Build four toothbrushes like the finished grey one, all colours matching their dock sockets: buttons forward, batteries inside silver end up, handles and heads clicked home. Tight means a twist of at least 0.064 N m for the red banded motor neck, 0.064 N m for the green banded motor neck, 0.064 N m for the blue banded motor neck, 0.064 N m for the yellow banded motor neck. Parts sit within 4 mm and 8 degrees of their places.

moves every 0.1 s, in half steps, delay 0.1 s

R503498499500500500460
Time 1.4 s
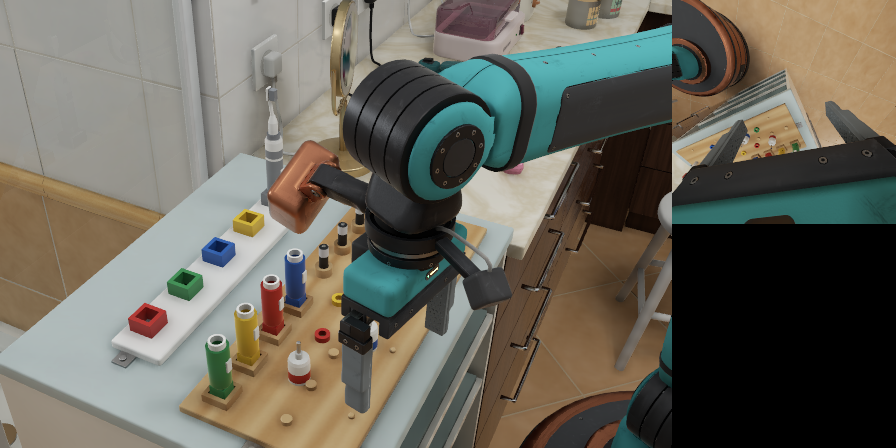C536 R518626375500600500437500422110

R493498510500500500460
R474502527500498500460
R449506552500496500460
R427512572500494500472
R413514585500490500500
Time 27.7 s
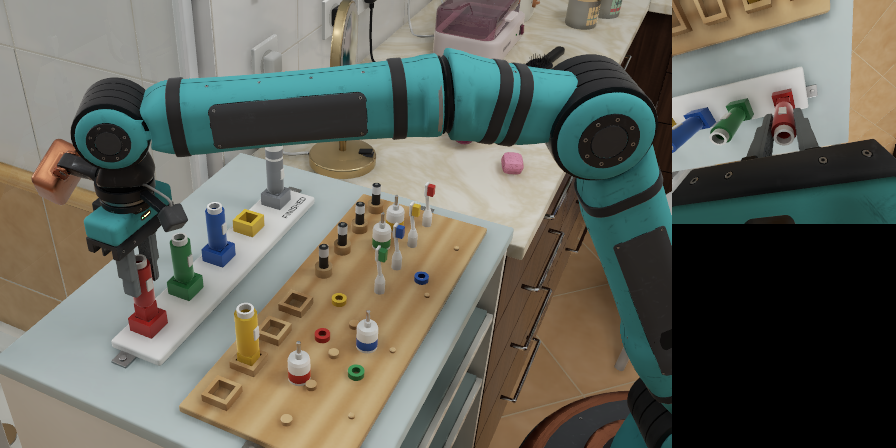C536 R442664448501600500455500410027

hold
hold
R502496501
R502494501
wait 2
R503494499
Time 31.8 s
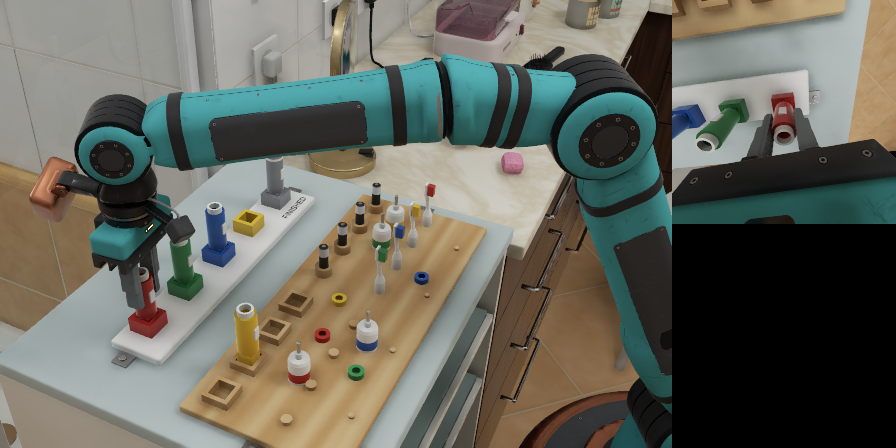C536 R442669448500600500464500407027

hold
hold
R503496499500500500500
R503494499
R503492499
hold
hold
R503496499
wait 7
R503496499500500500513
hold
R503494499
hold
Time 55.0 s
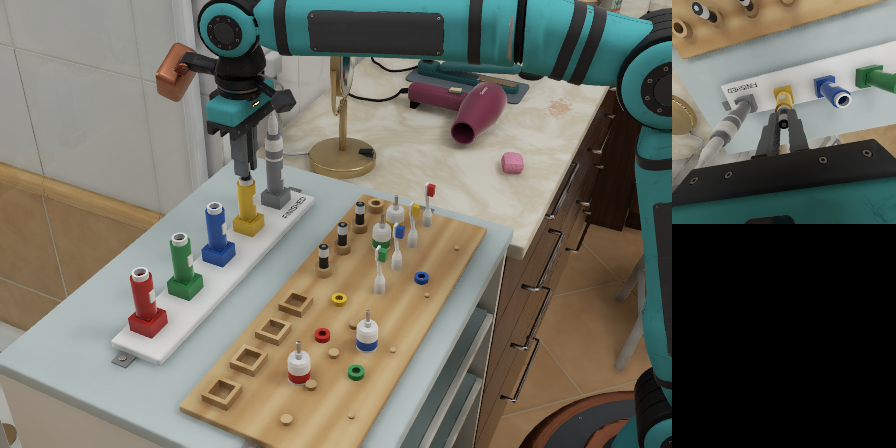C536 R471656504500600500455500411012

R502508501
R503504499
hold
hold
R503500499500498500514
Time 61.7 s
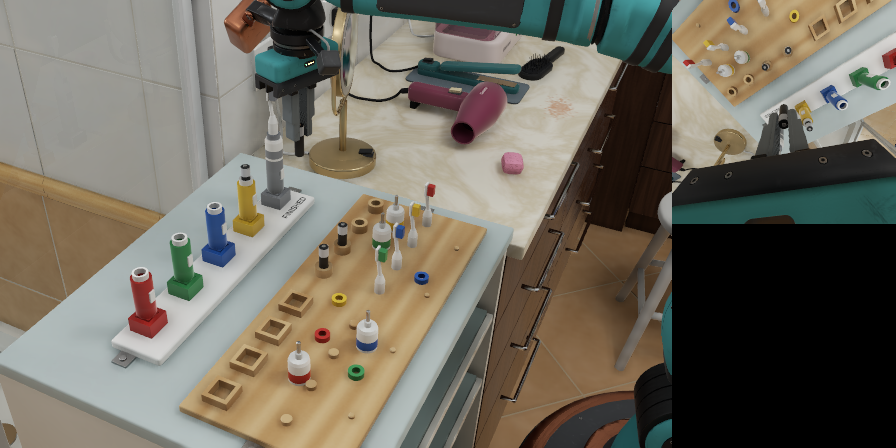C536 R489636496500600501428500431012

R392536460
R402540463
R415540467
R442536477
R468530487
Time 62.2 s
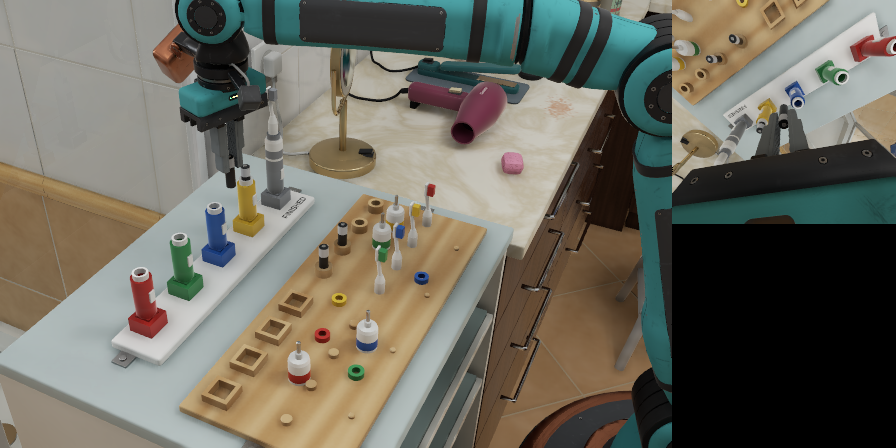C536 R465644487500600500427500431012

R490518497
hold
R502500501
hold
hold
R503500499
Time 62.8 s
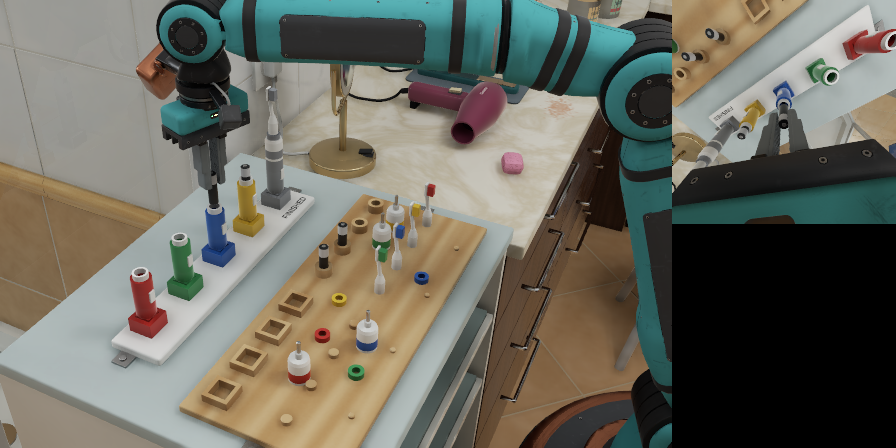C536 R461649486500600500427500431012

R503502499
R503506499
R502508501
R502510501
R504510502
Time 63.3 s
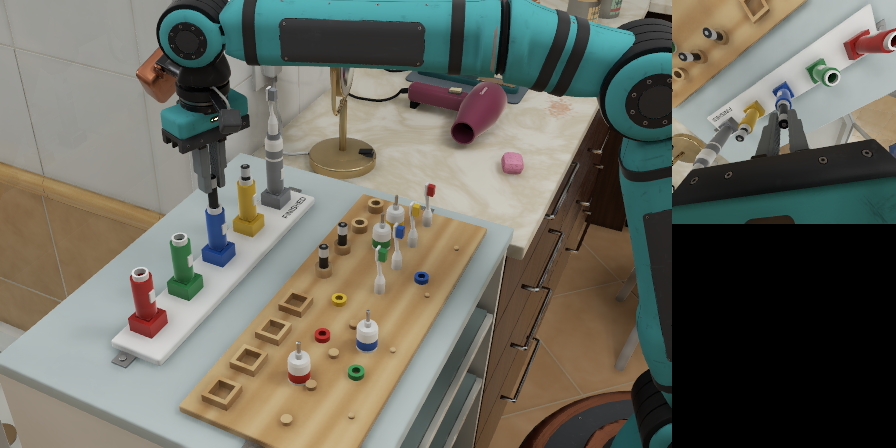C536 R461651485500600500427500431012

R504510500
R504508500
R503508499
R502508501
R502510501
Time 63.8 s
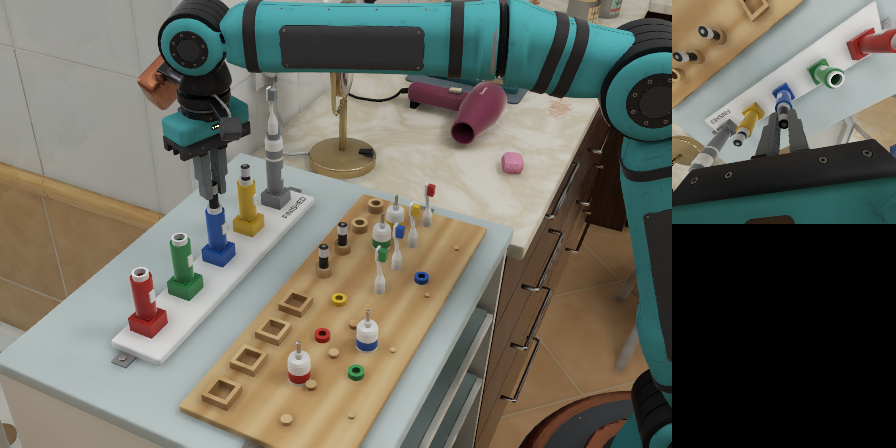C536 R461653485500600500427500431012

R502510501
R503510499
R503508499
R503508499
R504508500
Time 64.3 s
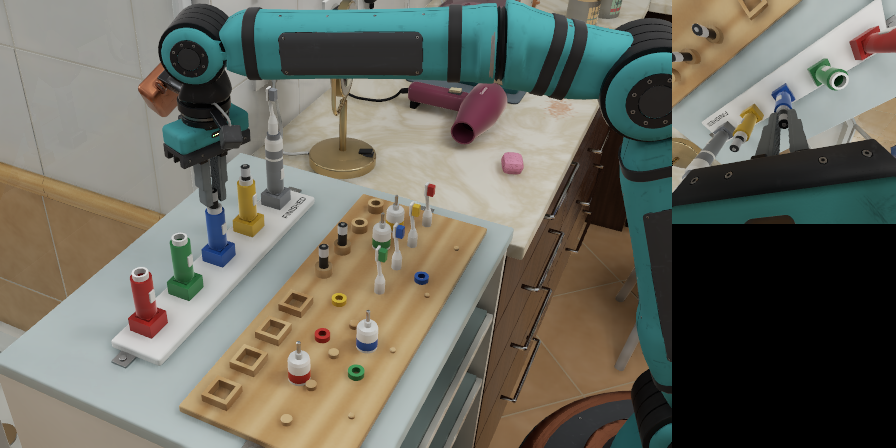C536 R461656485500600500427500431012

R504508500
hold
R502500501
hold
hold
R502500501500500500514
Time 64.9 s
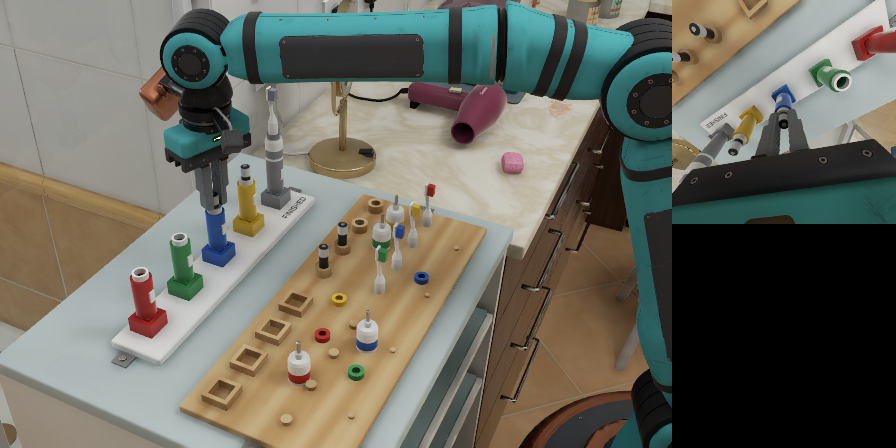C536 R461658485500600500427500431012

hold
hold
hold
hold
hold
R503484499
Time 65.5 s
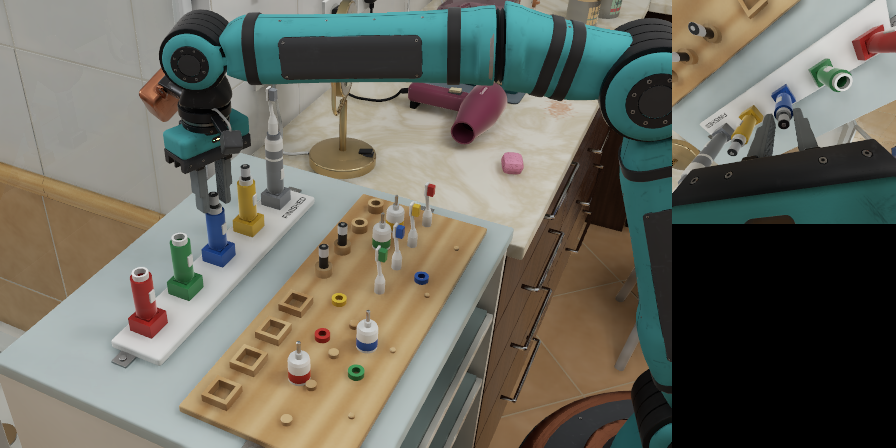C536 R461658486500600500427500431026

R503460499
R511444501
R523440504500498500500
R551458507500484500500
R586482510500464500500
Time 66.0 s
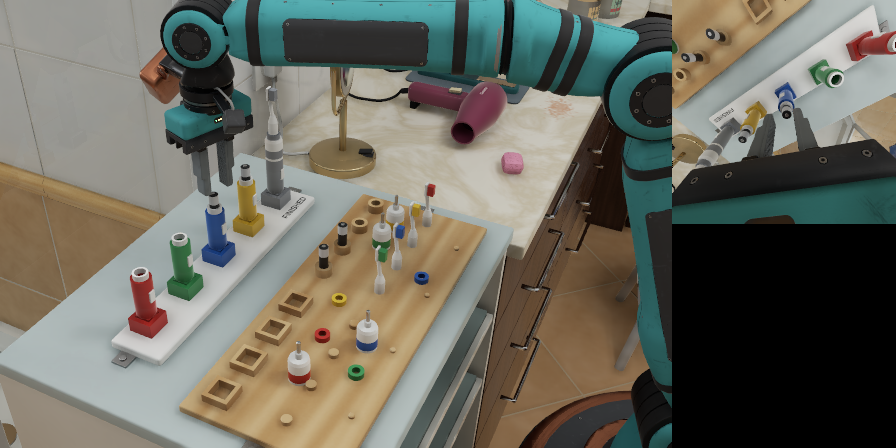C536 R463650486500600500428500431026

R613508514500438500500
R628526515500416500500
R628538515500402500500
R628544515500398500500
R622550514500408500500
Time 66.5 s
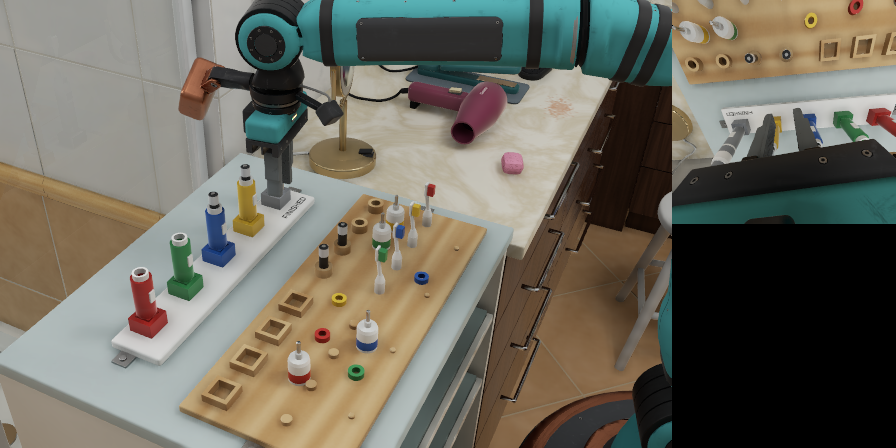C536 R487654489500600500475500403026

R611556513500428500500
R587556511500452500500
R555550507500476500500
R526534503498490499500
R509518500
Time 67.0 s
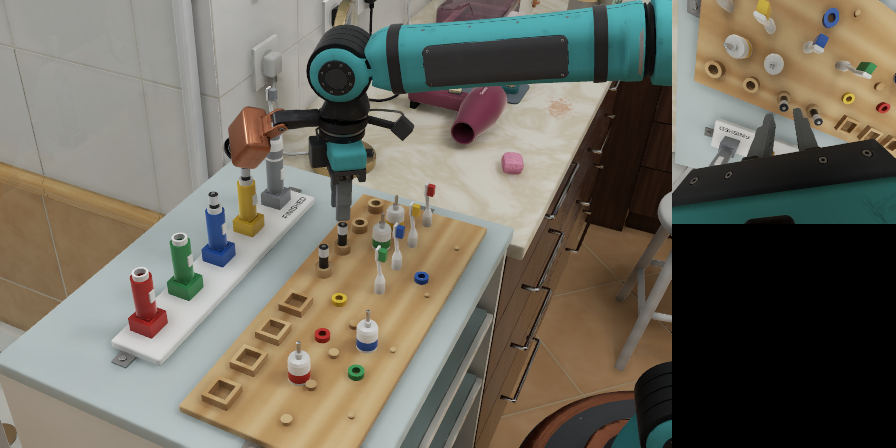C536 R507666492500600500519500402026

hold
hold
hold
R503512499
R503526499
R503536499
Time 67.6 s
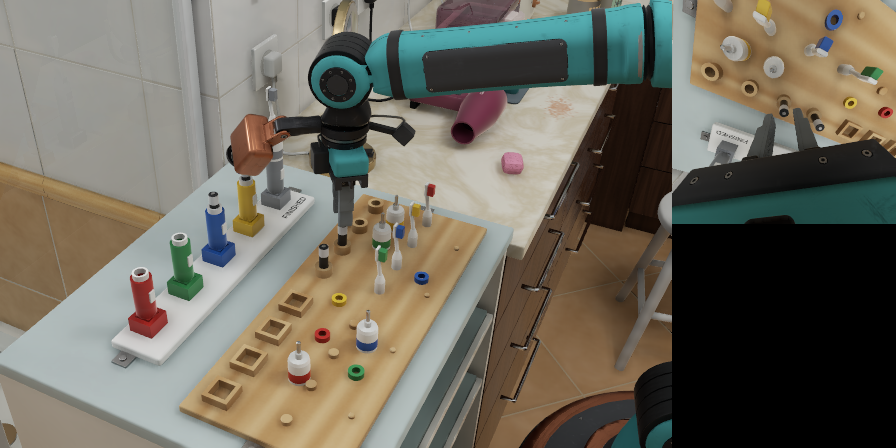C536 R507668492500600500520500402026

R503532499
R503522499
R502512501
R502504501
hold
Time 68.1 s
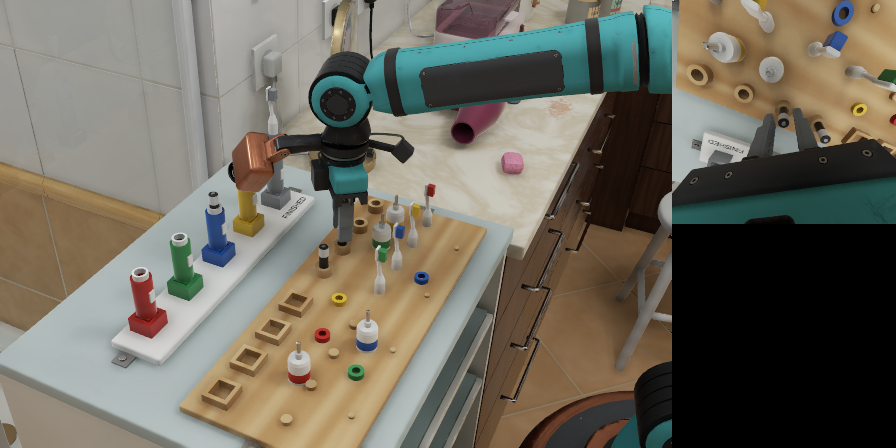C536 R507674491500600500520500402026

hold
R503496499502500501474
hold
hold
hold
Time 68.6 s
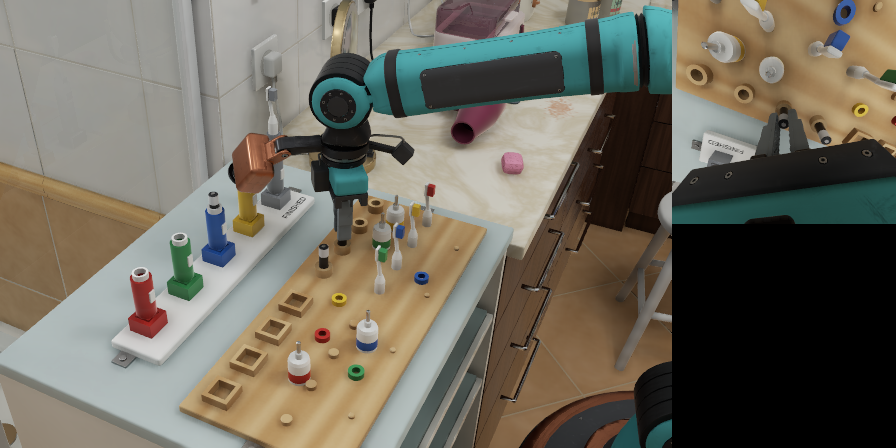C536 R507675491500600500520500402012

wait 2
R502474501
R498452499
R482432490
R460428481
R430432469
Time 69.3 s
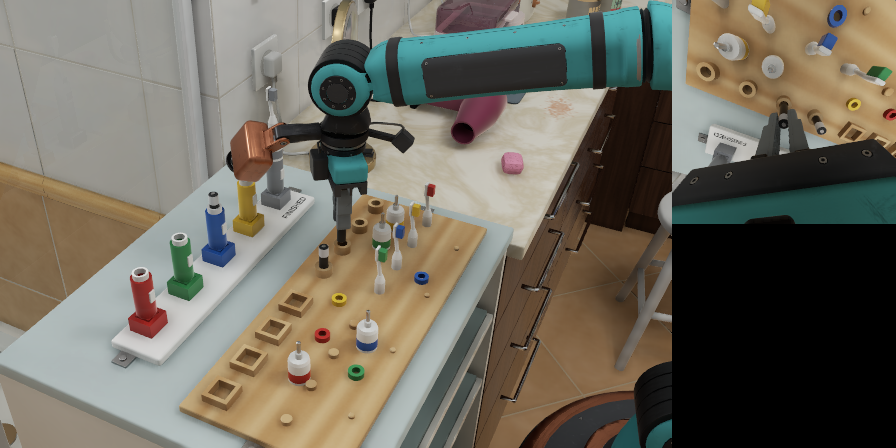C536 R506668491500600500520500402012

R408436459
R393444453
R388448450
R386452449
R385456448
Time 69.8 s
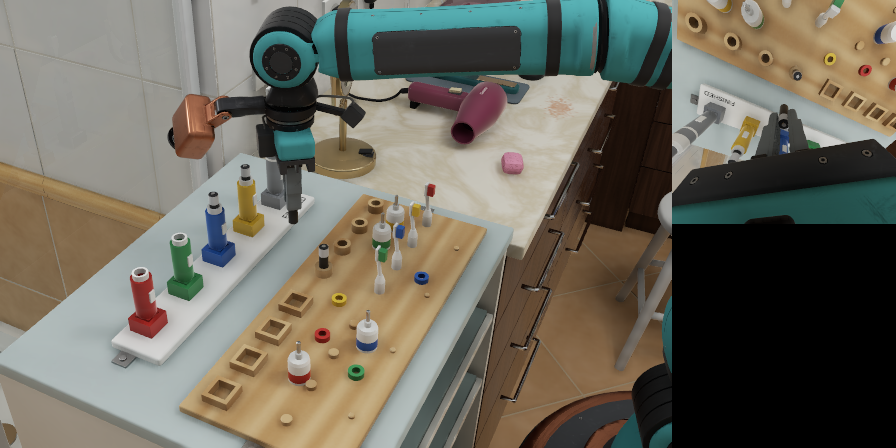C536 R486655482500600501520501402012

R383460448
R385466448
R392474452
R405486457
R434504471
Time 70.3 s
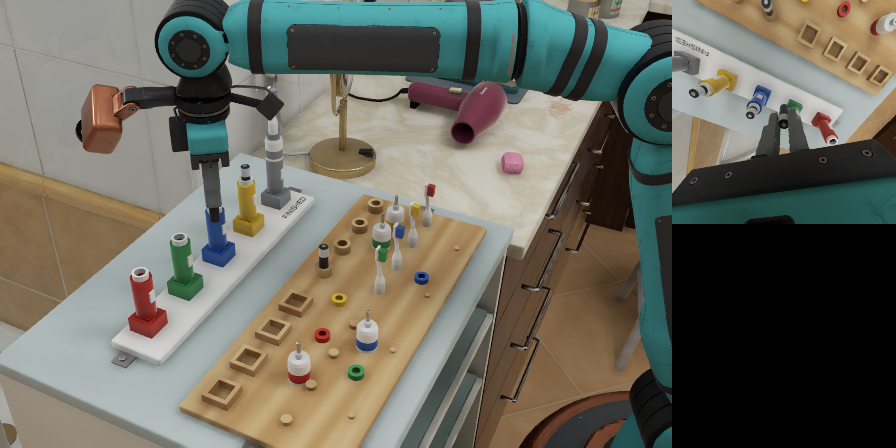C536 R461647471500600501520501402012

R463516484
R487514495
R499506497
hold
hold
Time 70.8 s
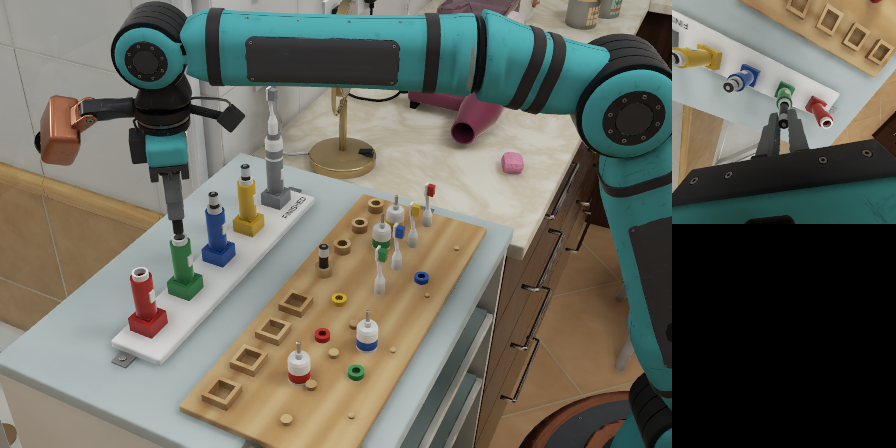C536 R451649467500600500520500402012

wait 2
R504502502
R504506502
R504508502
R503508499
R503508499
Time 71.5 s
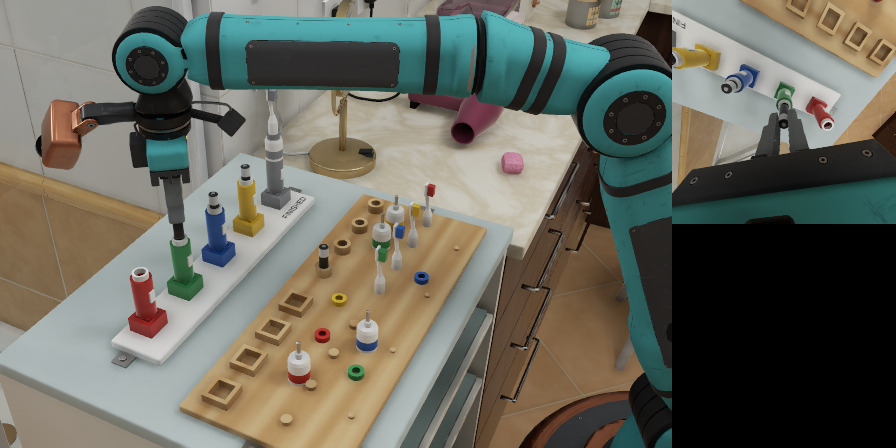C536 R451650467500600500520500402012

R503510499
R502510501
R502508501
R502508501
R504508500
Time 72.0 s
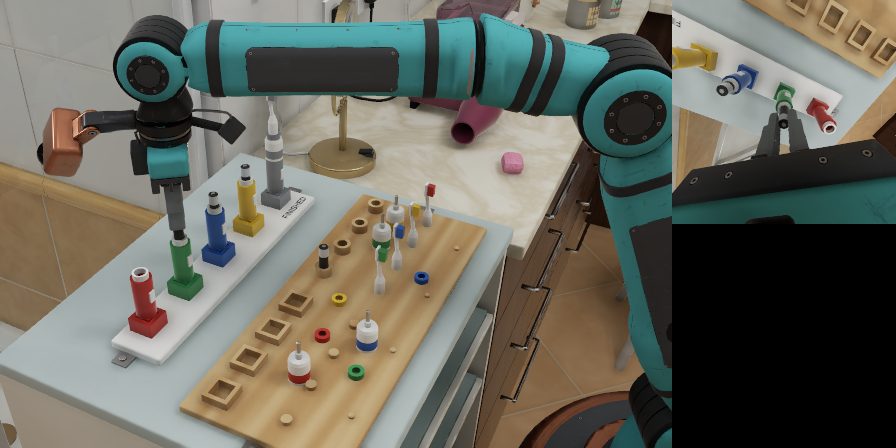C536 R451653467500600500520500402012

R504510500
R504508500
R503508499
R502508501
R502510501
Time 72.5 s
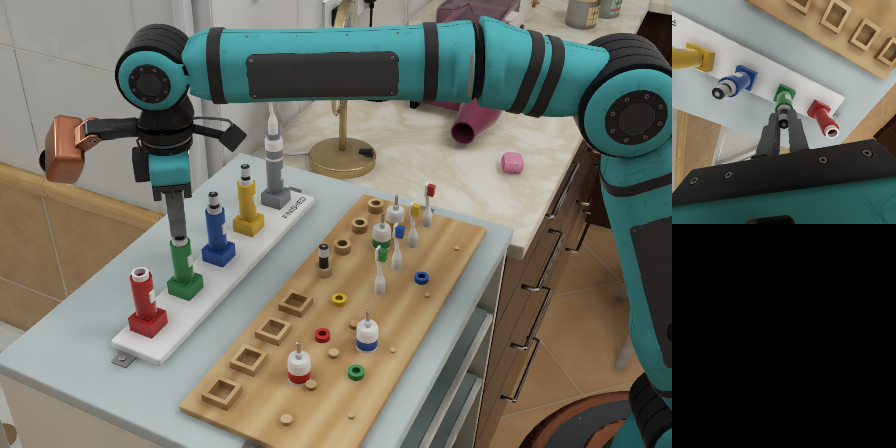C536 R451656467500600500520500402012

R502510501
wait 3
R503498499500500500514
R503500499
hold
hold
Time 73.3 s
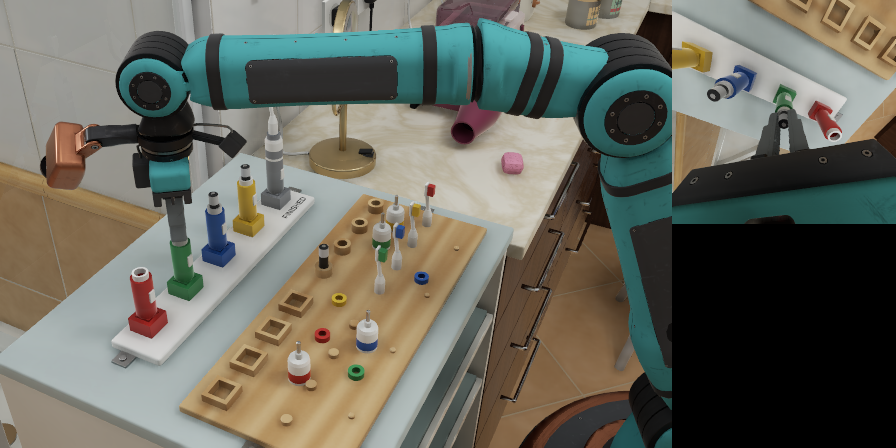C536 R451658467500600501520501402012

hold
hold
hold
hold
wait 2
R504484500
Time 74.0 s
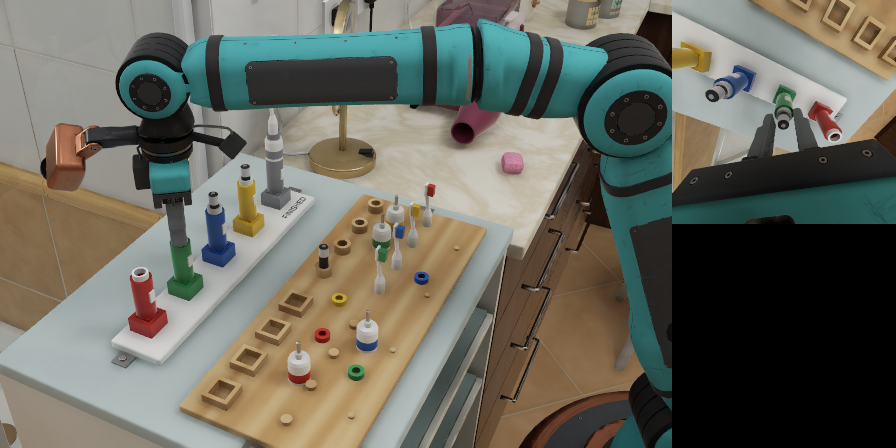C536 R451658467500600500520500402026

R504464500499504502500
R520452504499516502500
R549456511500534500500
R583470518498554499500
R612484525500568500500
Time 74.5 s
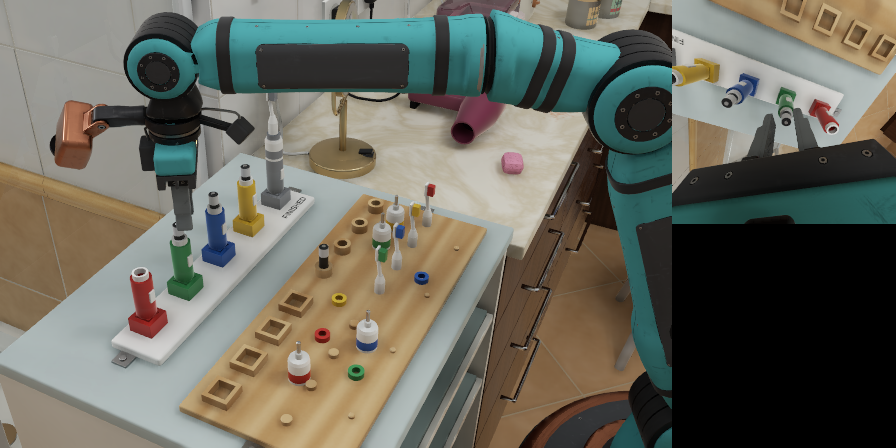C536 R456651468500600500507500400026

R626500528500578500500
R631512528500580500500
R627524526500582500500
R627532526501580498500
R616544525501578498500
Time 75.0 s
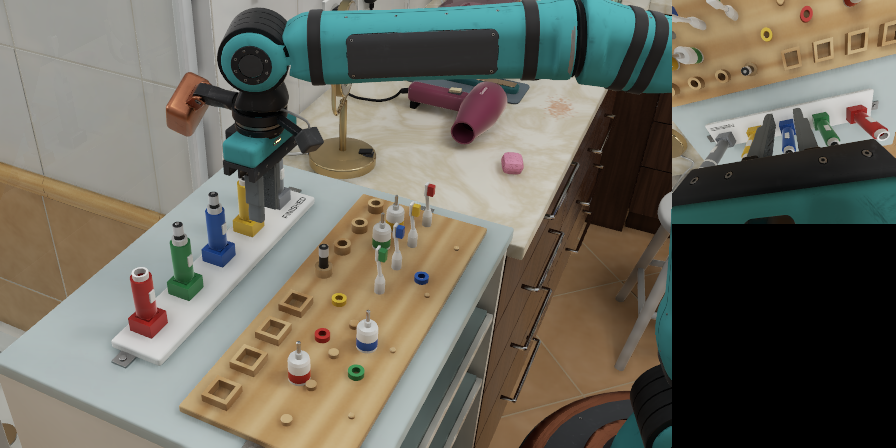C536 R482654474499600499449499414026

R602556522501574498500
R574560515500560500500
R544554511501542498500
R520536504501522498500
R506518501
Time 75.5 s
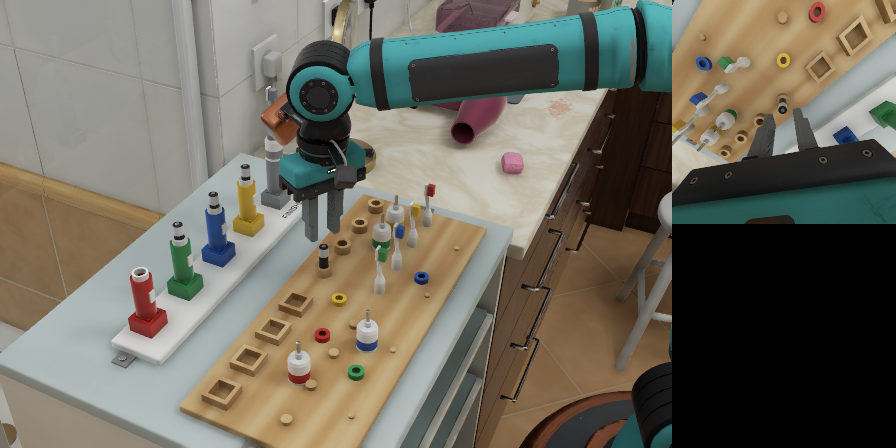C536 R500666478500600499415500447026

hold
R503498499
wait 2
R503512499
R503526499
R503536499
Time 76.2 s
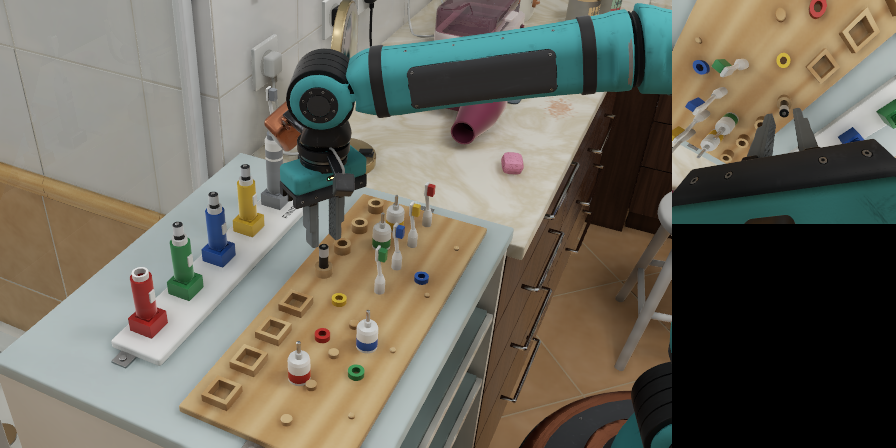C536 R500668478500600500415500448026

R502530501
R504522502
R502512501
hold
hold
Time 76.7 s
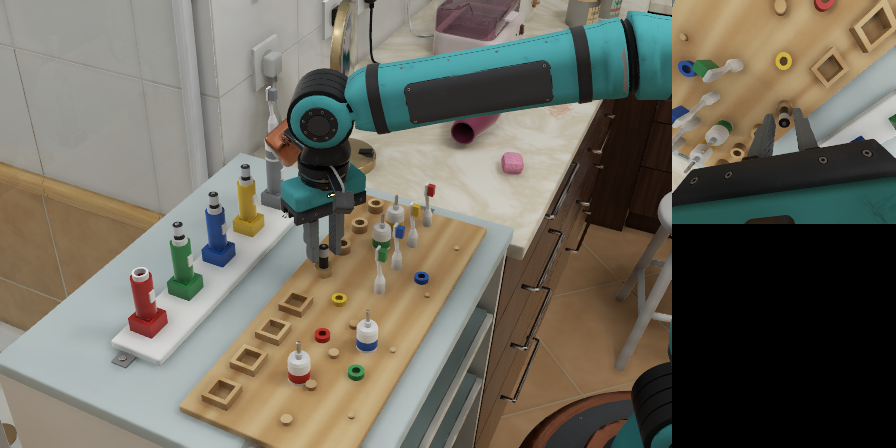C536 R500674478500600500415500448026

hold
R503498499499500502474
hold
hold
hold
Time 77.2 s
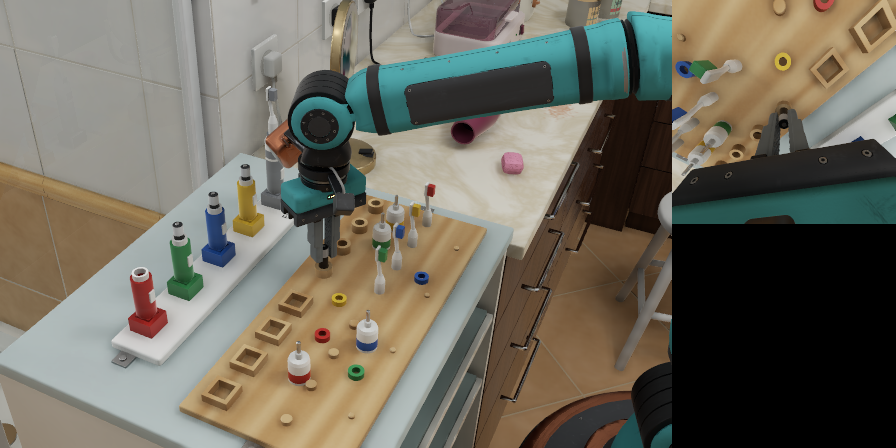C536 R500675477500600499415500448012

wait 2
R504476502
R500456500
R489436494
R470434484
R443436471
R420442459
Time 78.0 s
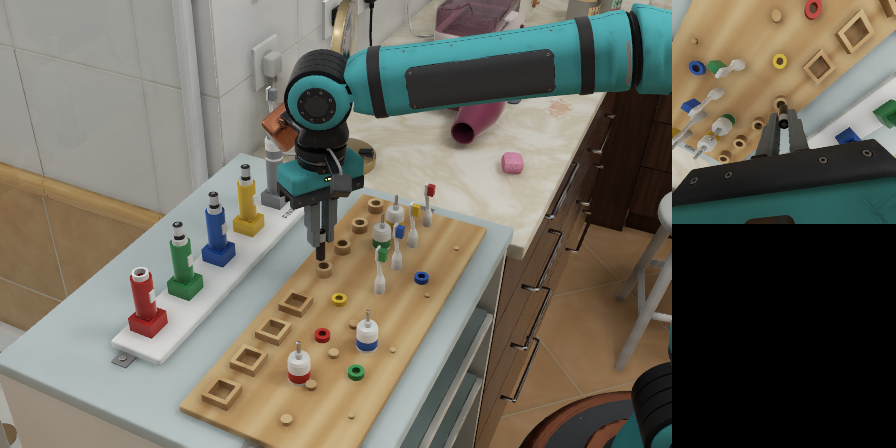C536 R498666477500600500415499448012

R406446451
R399450447500500500500
R397454446
R395458445
R397462446
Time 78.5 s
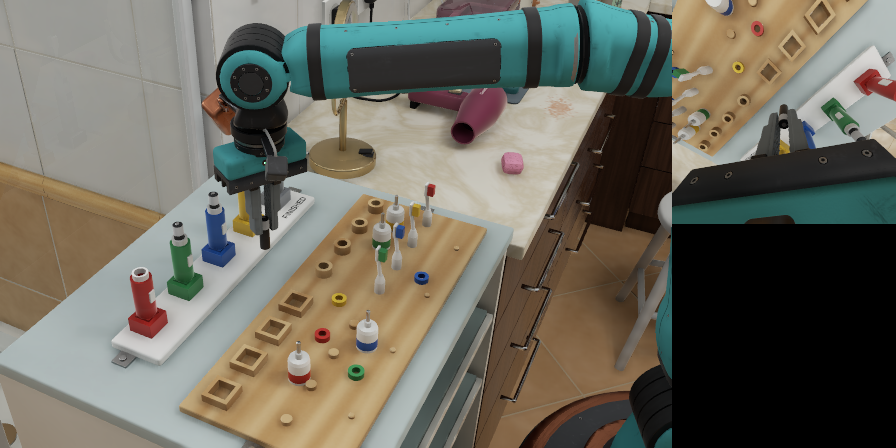C536 R478654466500600500415500448012

R397464446
R394468447
R395472445
R401482451
R416492457
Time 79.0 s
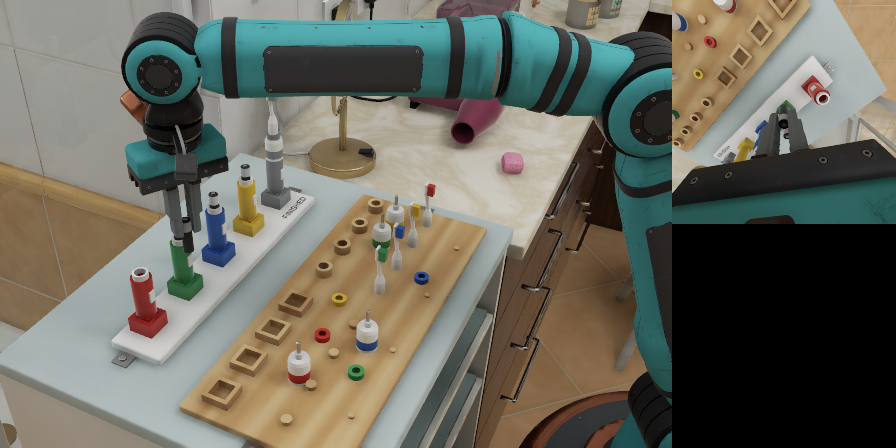C536 R454647454500600500415500448012

R445508472
R472516485
R492514493
hold
hold
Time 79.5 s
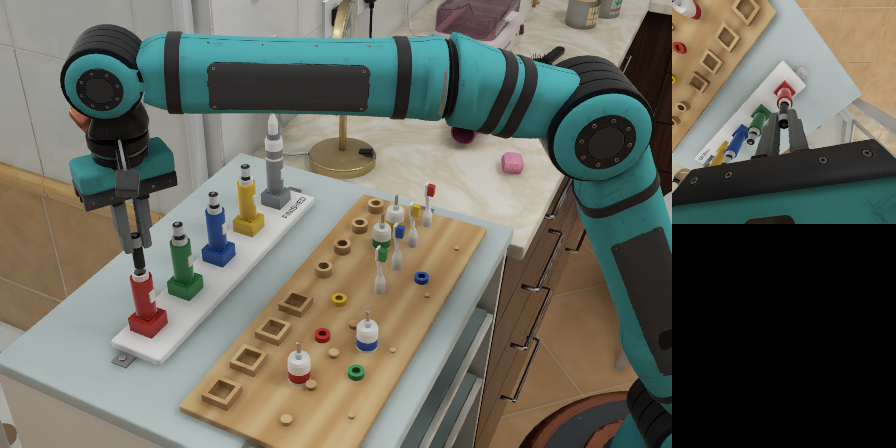C536 R442649448500600500415500448012

R502498501
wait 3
R504498500
R504504500
R503508499
R503510499
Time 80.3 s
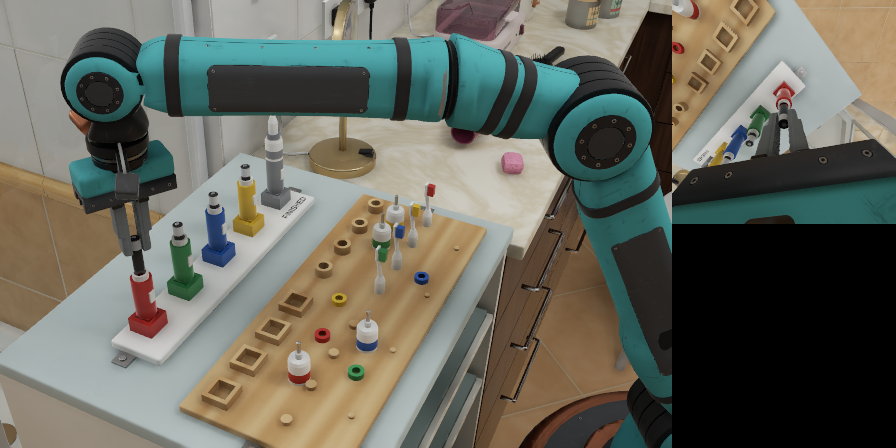C536 R442649448500600500415500448012

R503510499
R504510500
R504510502
R502510501
R502512501
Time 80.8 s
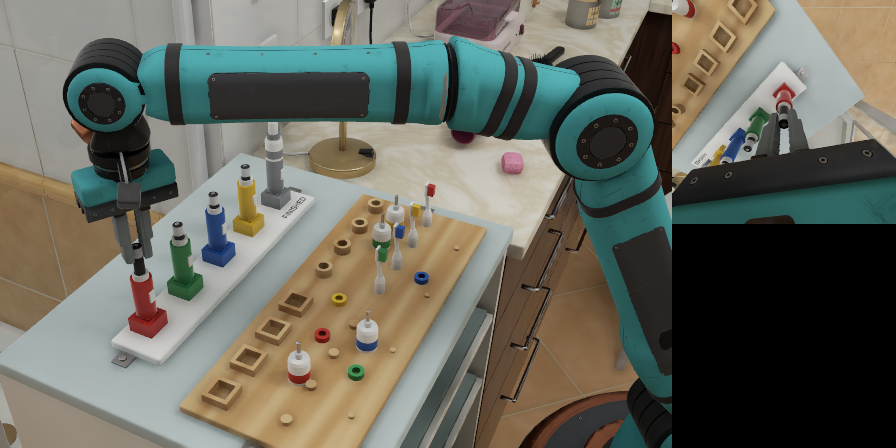C536 R442652448500600500415500448012

R503512499
R503512499
R503510499
R503510499
R502510501
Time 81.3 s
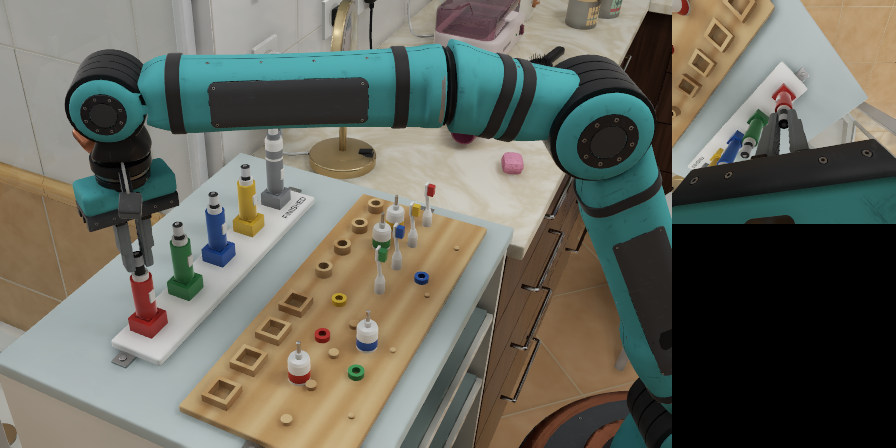C536 R442656448500600500415500448012

R504508502
hold
hold
R503498499
hold
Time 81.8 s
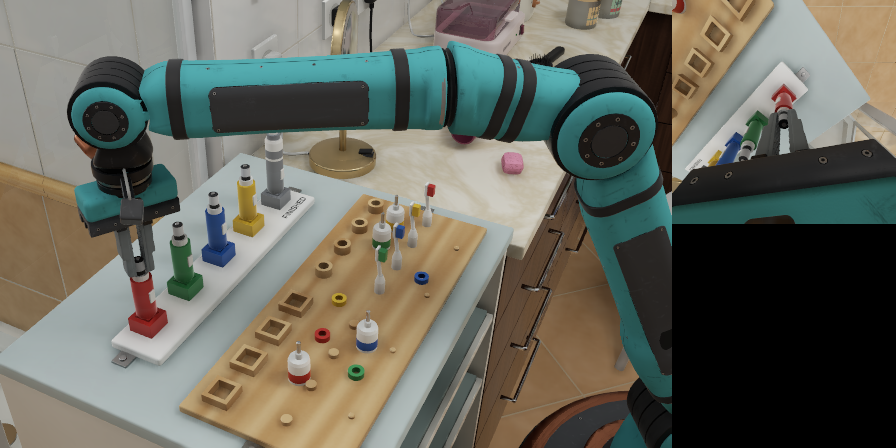C536 R442658448500600500415500448012

hold
R503498499500500500514
R503500499
hold
hold
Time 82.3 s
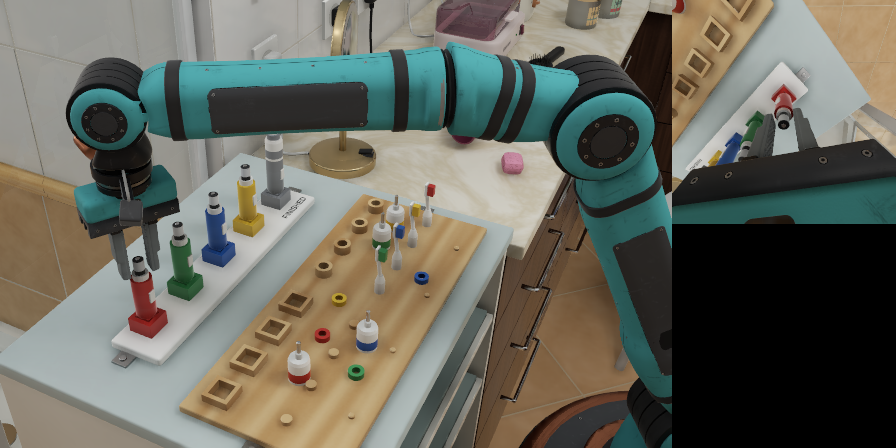C536 R442658447500600500415500448026

hold
R504494502
R504484502500498500514
R504462500500494500500
R512442495500478500500
R530428487500450500500
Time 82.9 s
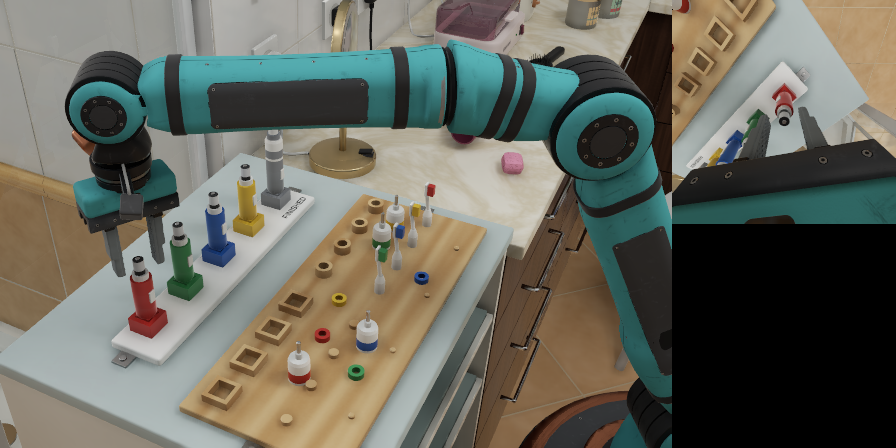C536 R442655448500600500416500446040

R559436475500422500500
R586456463499404502500
R606482455499394502500
R615504451499392502500
R616518450500390500500
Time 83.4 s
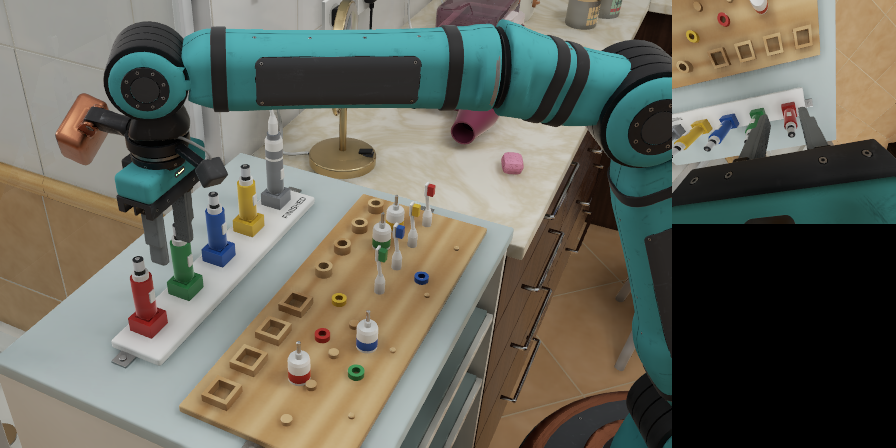C536 R457645441500600500465500406040

R614528450500390500500
R611538451500390500500
R607544454498390499500
R601550457498394499500
R592554461498402499500
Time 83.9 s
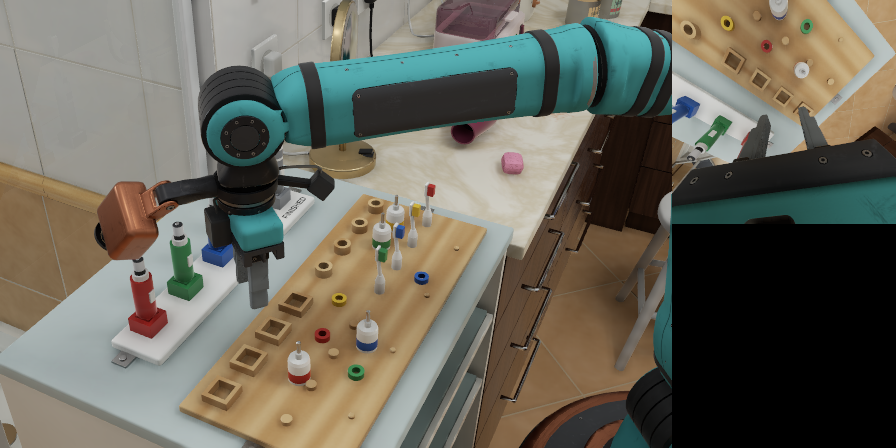C536 R482653430500600500547500412040

R571552470498422499500
R544546483498446499500
R520532493500472500500
hold
R505502498500498500500
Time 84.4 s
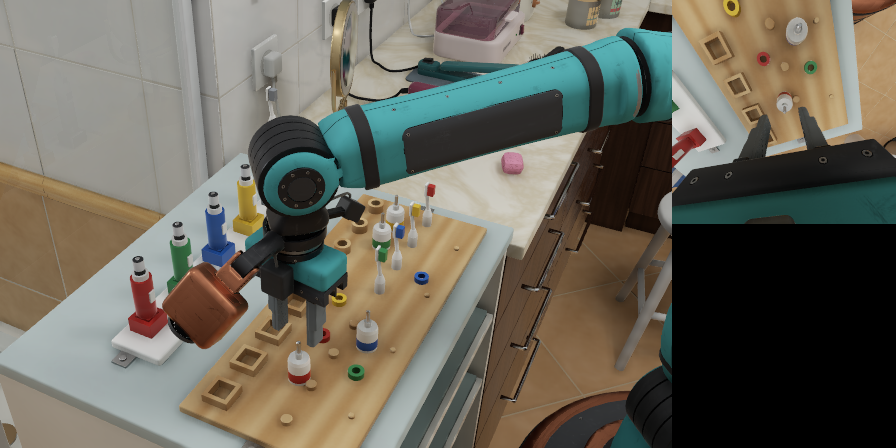C536 R493664425500600500583500444040

hold
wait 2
R502514501
R502532501
R502552501
R502560501
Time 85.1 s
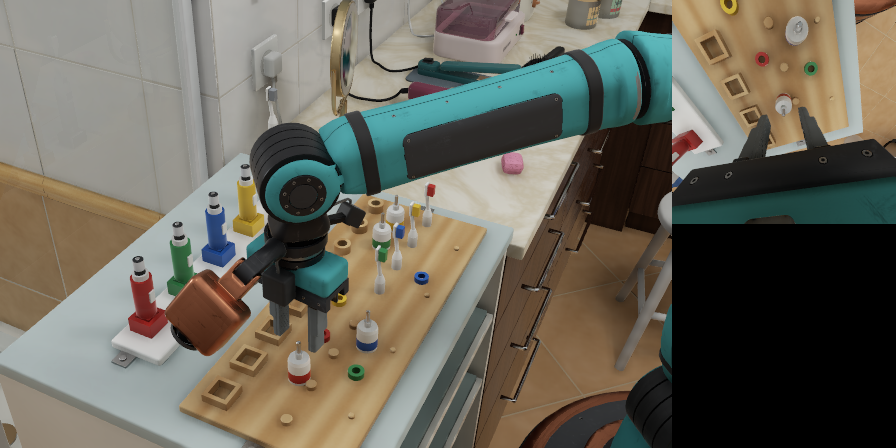C536 R493667425500600500583500444040

R502556501
R502542501
R502526501
R504512500
R503504499
